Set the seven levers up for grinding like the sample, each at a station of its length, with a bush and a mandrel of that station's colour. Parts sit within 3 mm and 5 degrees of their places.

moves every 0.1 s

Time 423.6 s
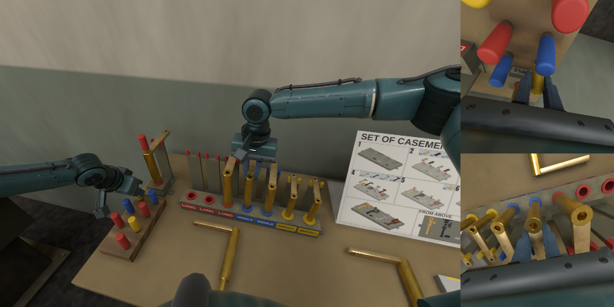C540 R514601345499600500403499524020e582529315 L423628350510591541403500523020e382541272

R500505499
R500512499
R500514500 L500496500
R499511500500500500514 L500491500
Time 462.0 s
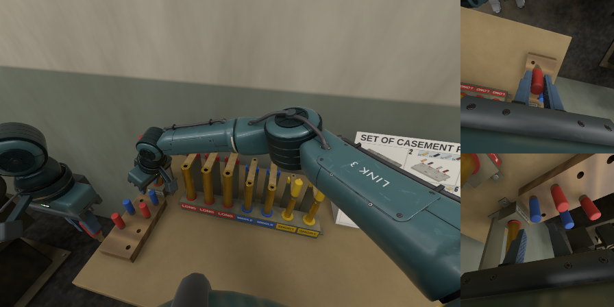C540 R435614347462590520453500412038e526545314 L424597302500600500403500523020e371527251

hold
hold
R500507500500500499500
R499515499
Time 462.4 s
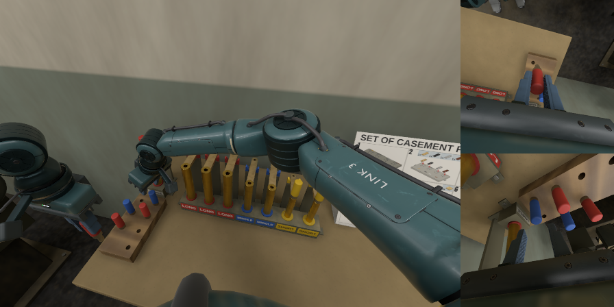C540 R435615347463591520452500412038e525546314 L424597302500600500403500523020e371527251

R499522499e494510496
R500524500
R500521500
R500516500500500500462
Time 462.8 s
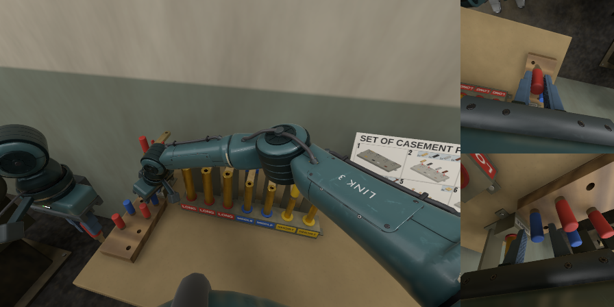C540 R435626347463591520452500412037e523552312 L424598302500600500403500523020e371527251

R500509500
hold
hold
R500500500
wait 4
R500501500
hold
hold
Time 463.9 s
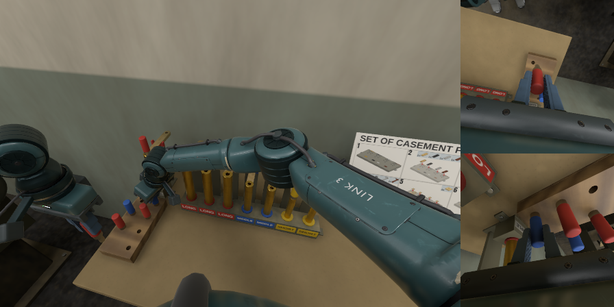C540 R435628347463591520453500412020e522554312 L424598302500600500403500523020e371527251

R500497500
R500492500
R500483501
R501476500 L500498501
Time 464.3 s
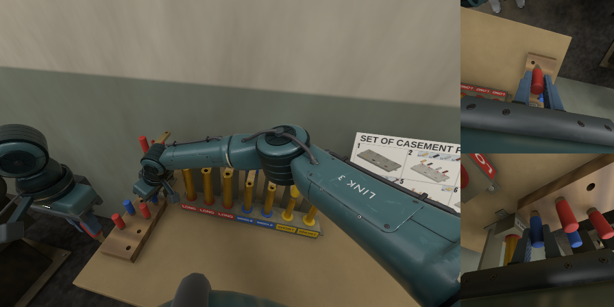C540 R435626347463591520453500412020e523552312 L424598302500600500403500523020e371527251

R509467496498505500500e511474509 L502495505501500500500
R519462492495512499500e520465511 L506490512
R534462487493517498500 L511480524502502501500
R546464483491521498500 L516472536503503502500
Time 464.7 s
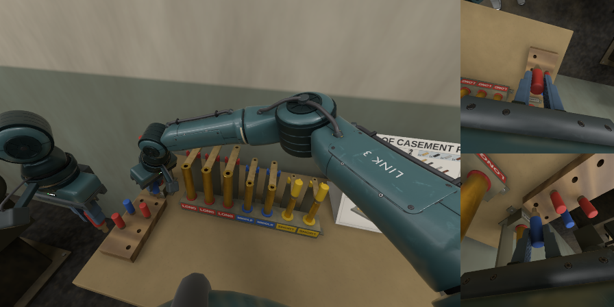C540 R443609344468592520440497420020e532538317 L427593308500600501403499524020e374524255

R554467484491524498500 L523468545505505504500
R557470486492525497500e545467503 L529468551507506504500e532478539
R560473488493525496500e545468499 L535471553506505503500e539480541
R562475491495525496500e546471495 L539476551e544486542
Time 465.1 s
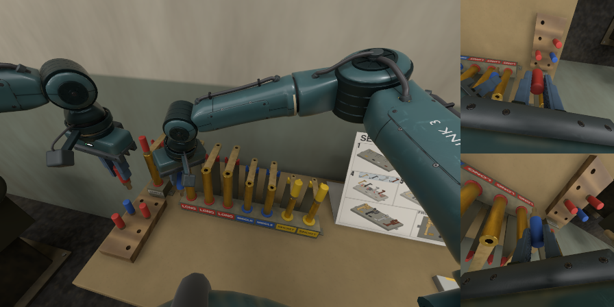C540 R467596338478596520415492447020e552524318 L438580329495599509405492531020e387516272

R564477495497525496500e546474492 L545482547499499499500e549493541
R565478498499525496500e546476489 L549486542497496497500e553499539
R566480500502524496500e545479485 L547494533495494496500e550504533
R566482501505523496500e545482482 L541502523495494496500e543508525
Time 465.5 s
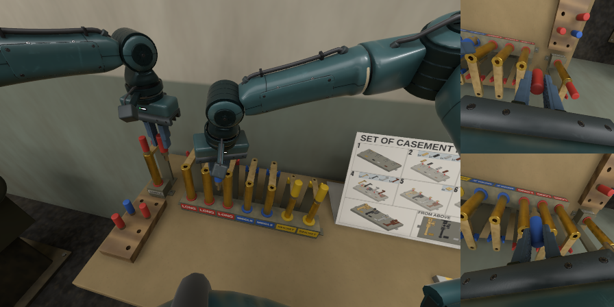C540 R495587337491596525402496481020e572514313 L458574347498600504404497527020e409515289

R566483502507522496500e545485479 L526509513497496497500e526509515
R564485502508521497500e543489477 L512513505498498498500
R554491501508519497500 L502512501
R542497501508516498500 L500509500
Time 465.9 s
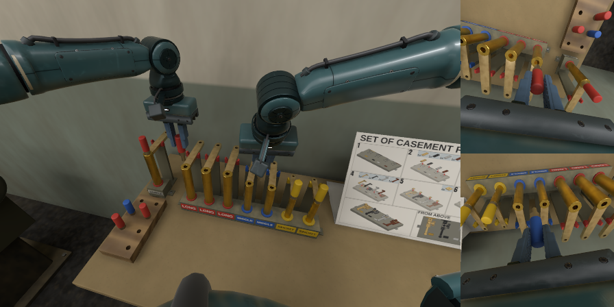C540 R521581337504593537401500511020e590509305 L466579351501600500403501523020e416518294

R526504501505511499500 L499505500
R512509500503507500500 L499502500
R504510500
R501508500
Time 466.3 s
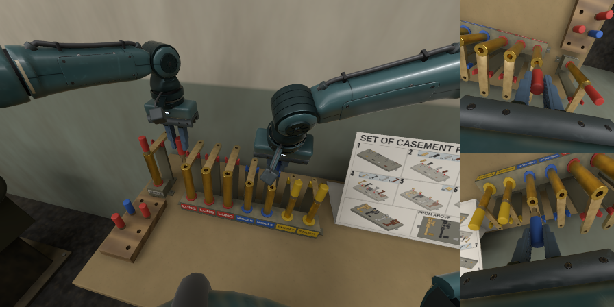C540 R528583338509591541403500523020e594511303 L466580351501600500403501523020e416519294

R500504500
hold
hold
L501502499
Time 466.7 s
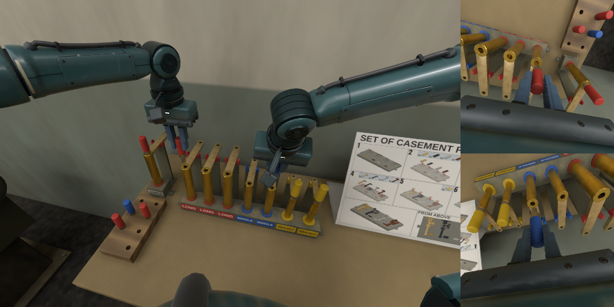C540 R528585338509591541403500523020e594511303 L466580351501600500403501523020e416519294

L501504498
L501506498
L500507499
L500508501
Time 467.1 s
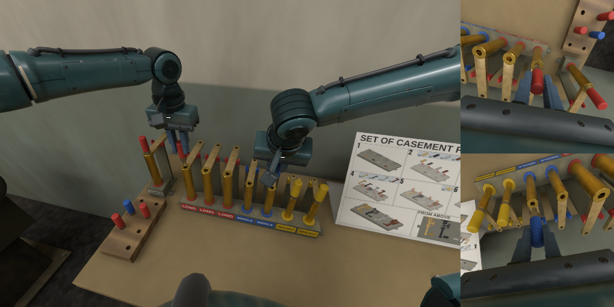C540 R528585338509591541403500523020e594511303 L466583350501600500403501523020e416520294

L500507502
L500508501
L500508499
L500505499
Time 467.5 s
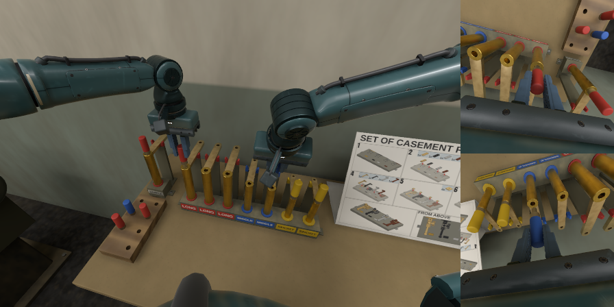C540 R528585338509591541403500523020e594511303 L466587350501600500403501523020e416522294

hold
hold
L500506500
L500512500500500500515
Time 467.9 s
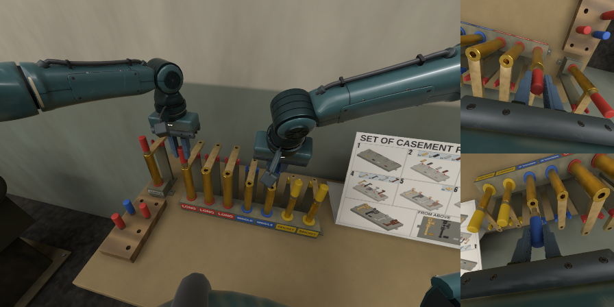C540 R528585338509591541403500523020e594511303 L466589350501600500403501523020e416523295

L500509500
hold
hold
hold
L500496500
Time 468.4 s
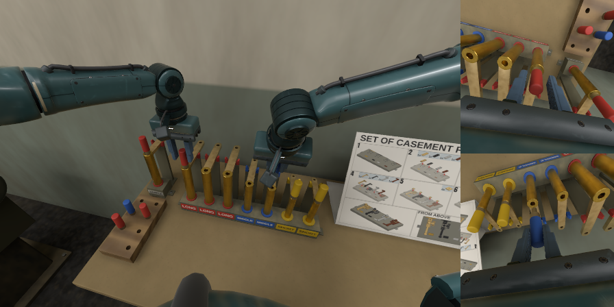C540 R528585338509591541403500523020e594511303 L466590350501600500403501523035e416524295

L500491500
L500482499e501488497
L499475499
L495476497
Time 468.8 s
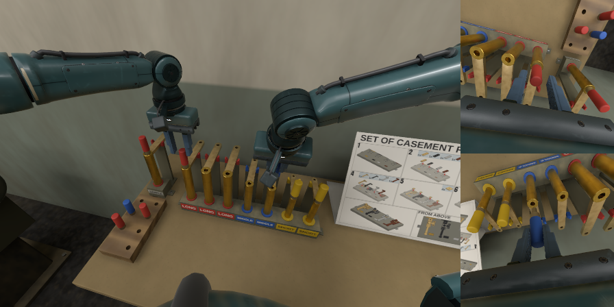C540 R528585338509591541403500523020e594511303 L466585350501600500403501523035e416520294

L487481494500499501503
L472490488500499502500
L456500481500499502500e462495479
L446513475501499502500e454500473
